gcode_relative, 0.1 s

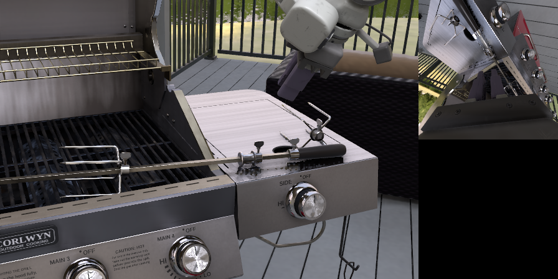R 575 154 174, 52 15 -84, -79 46 -41, 16. Camera -120 606 419, 84 -38 -38, -40 -92 2

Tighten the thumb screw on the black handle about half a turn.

G91 G1 X11.6 Y-12.3 Z-9.6 A-2.3 B3.3 C2.4 S16.1
